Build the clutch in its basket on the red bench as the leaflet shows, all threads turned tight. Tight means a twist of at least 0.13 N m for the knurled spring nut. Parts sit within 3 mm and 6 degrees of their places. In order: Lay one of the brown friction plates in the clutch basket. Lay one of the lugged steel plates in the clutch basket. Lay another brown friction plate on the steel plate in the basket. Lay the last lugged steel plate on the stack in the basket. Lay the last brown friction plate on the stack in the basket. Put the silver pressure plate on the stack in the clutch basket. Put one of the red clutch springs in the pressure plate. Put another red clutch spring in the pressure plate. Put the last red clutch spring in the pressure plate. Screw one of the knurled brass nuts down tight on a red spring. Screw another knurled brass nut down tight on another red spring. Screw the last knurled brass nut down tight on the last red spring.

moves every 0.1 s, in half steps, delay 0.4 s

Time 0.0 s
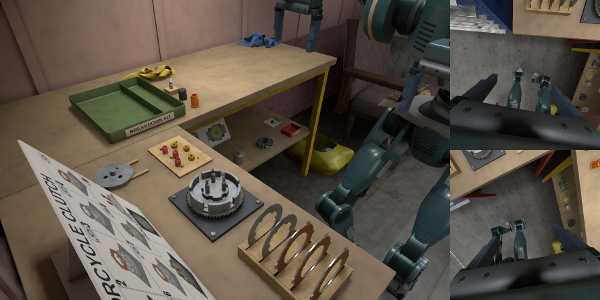C535 R544553443501600499445501584110e567487514 L593563361500600499445500584110e653517317

hold
B501499501
B505495502
B510489504
B516484507
B521479509
B525475511
B528471512
B531469513
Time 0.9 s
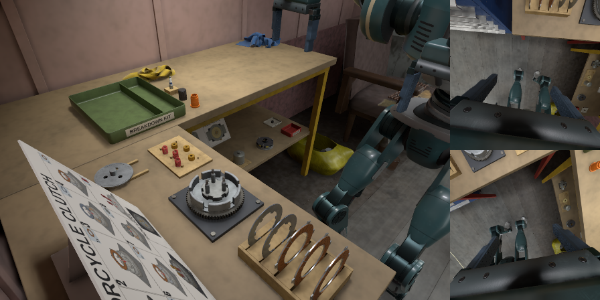C535 R542553443500600500445501584110e564487514 L591563361500600500445500583110e651517318

B534466514
B536465516
B536464516
B536464516
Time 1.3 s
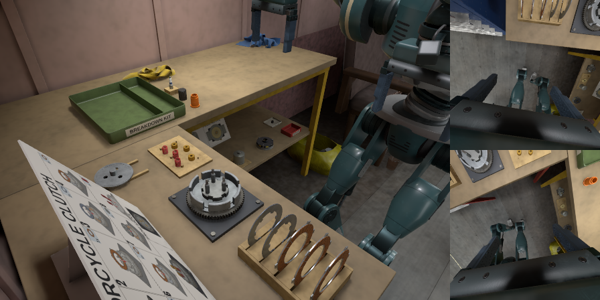C535 R525553442501600500442501581110e542487514 L577563362500600499442500581110e637517322

B536464515
B535465515
B533467514
B529471513
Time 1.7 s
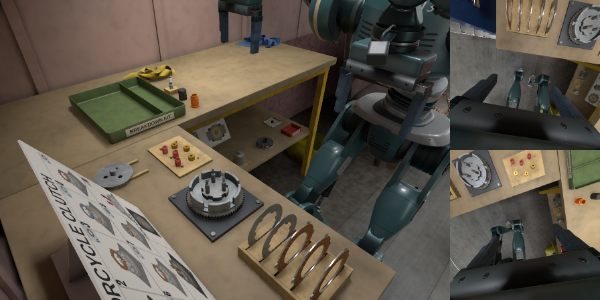C535 R506553441501600500439501579110e524487513 L561563363500600499438500579110e625517324

B525474511
B521478510
B518482508
B513488505
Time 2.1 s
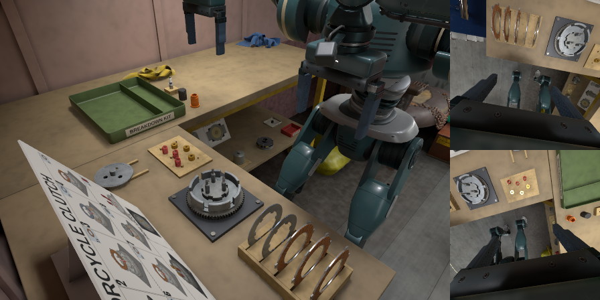C535 R483553438501600500435501576110e495487511 L542563363500600499434501576110e606517328

B508493503
hold
hold
hold
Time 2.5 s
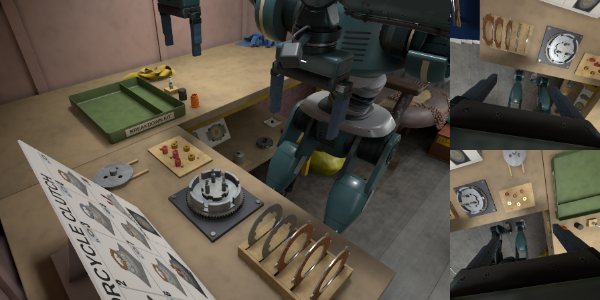C535 R472553436501600500433501574110e484487510 L533563362500600499433501574110e599517329

hold
hold
hold
R499500502498502499500
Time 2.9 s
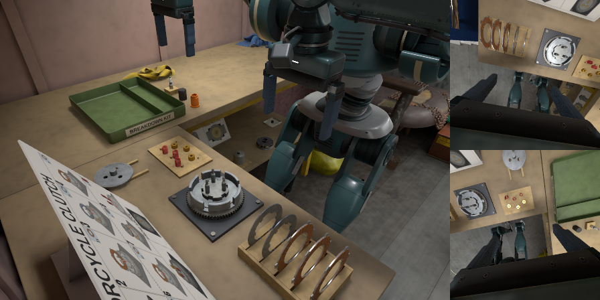C535 R470553435501600500433501574110e481487509 L531563362500600499432500573110e598517329

R494500505496506499500
R490500510494512498500
R485500514491518496500
R481500519486524495500e505514536
R479502522485528494500e509518544
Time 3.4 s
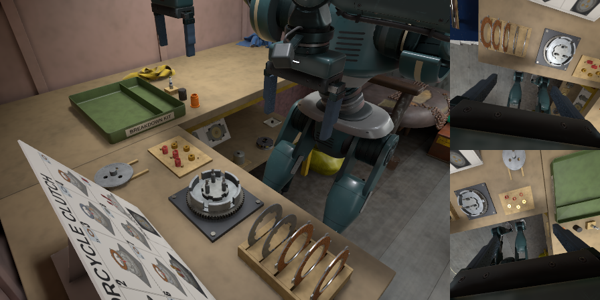C535 R470553435501600499433502575110e481487509 L531563362500600499432500573110e597517329

R478504523483532490500e506528552
R475508524480536487500e503540557
R478512523476538485500e505548561
R480516520474540481500e505558561
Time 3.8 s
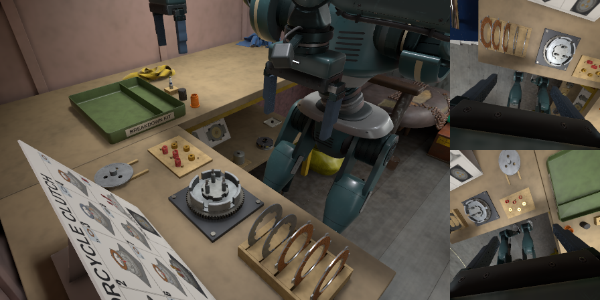C535 R466553439503599490446510583110e481490516 L531563362500600500432500573110e597517329

R485520514472540477500e502568558
R489526504471540471500e499576552
R498530493469540467500e497586545
R505532479469536462500
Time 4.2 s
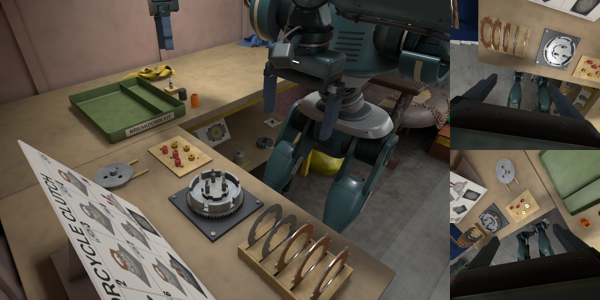C535 R460555444510595470476532592110e483501531 L531563362500600500432500573110e597517329

R516532465468532459500e489602522
R524530451469526455500e484608508
R530524435472520454500e477608491
R532520424475516454500e471604471
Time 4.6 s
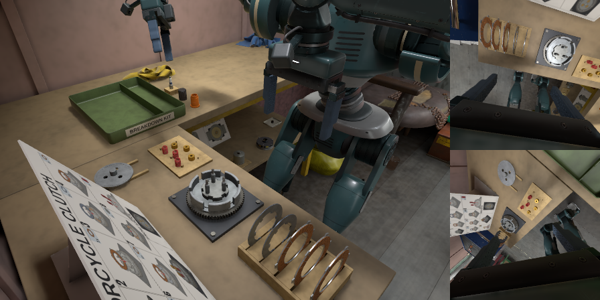C535 R459560444517584448508551586110e482515539 L531563362500600500432500573110e597517329

R525516419481512459500e470588460
R519510417485506466500e466574445
R520510415489502472500e464560434
R525508412493498475500e464546428
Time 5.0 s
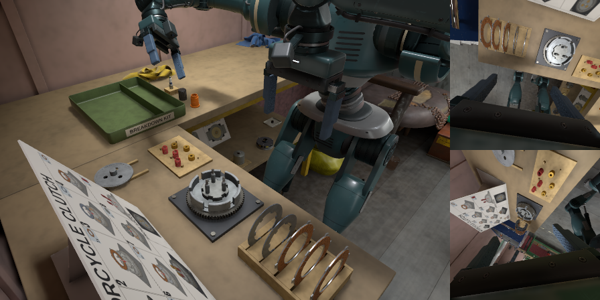C535 R464566433531562428542559569110e479537541 L531563362500600499432500573110e597517329

R533504408497494480500e463532423
R543504408499492484500e465520417
R549502410501490488500e467510413
R554502413506490492500e468494412
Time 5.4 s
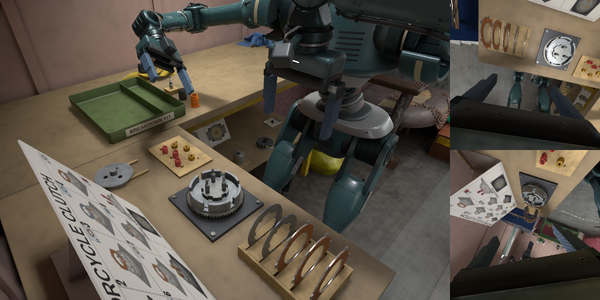C535 R469569414542544421559553561110e472555530 L531563362500600499432501573110e597517329

R558502418510488497500e471482414
R559504427509488502500e477476413
R556506434511490506500e482468420
R550508442512492507500e486460428
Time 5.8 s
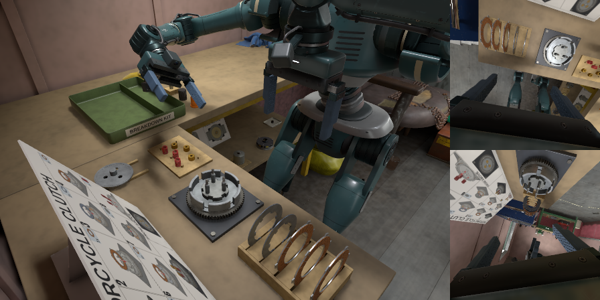C535 R478569394552539424560546565110e464560511 L531563362500600499432501573110e597517329

R544508451511492508500e491456431
R538510459512494511500e495456439
R533510465510494513500e499456444
R527510470509496514500e502462450
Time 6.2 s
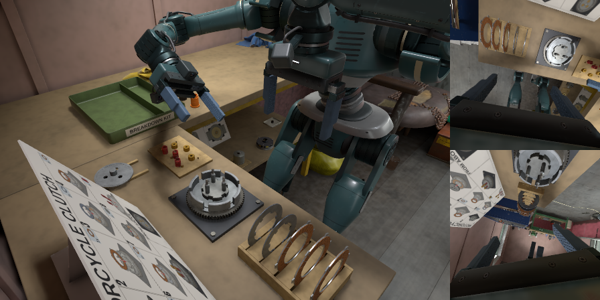C535 R491570379558546432554541574110e459555493 L531563362500600499432501573110e597517329

R521510475508498513500e503464462
R513510482507498510500e503464470
R508508486506498509500e505470474
R506504489504500508500
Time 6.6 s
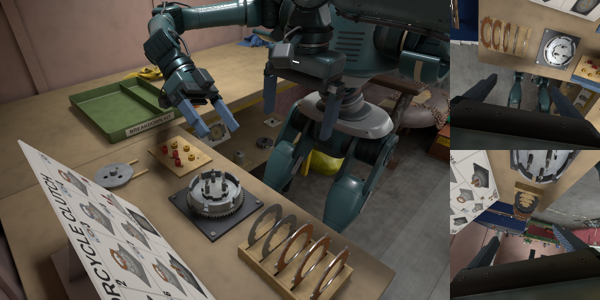C535 R500573369556557440546539580110e458543476 L531563362500600499432501573110e597517329

R505504494
R502500497502500501500
hold
hold
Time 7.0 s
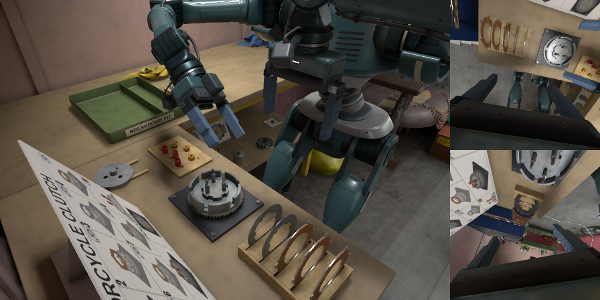C535 R502574366552564443542538582110e459537470 L531563362500600499432500573110e597517329

hold
L509512482491500508460
L518526459483500520460
L530540433472500531460
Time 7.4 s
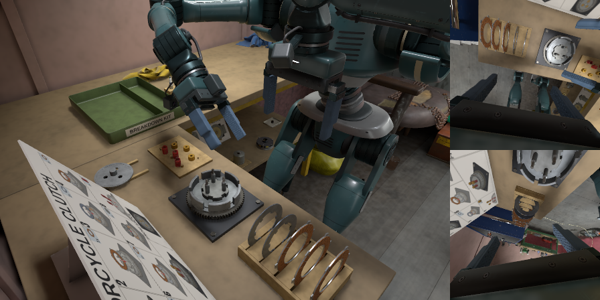C535 R502574365552564444542538583110e459537470 L531563362500600499432500573110e597517329

L538552419463498540460
L538566419465498541460
L533574432469500535460
L520574460480500520460
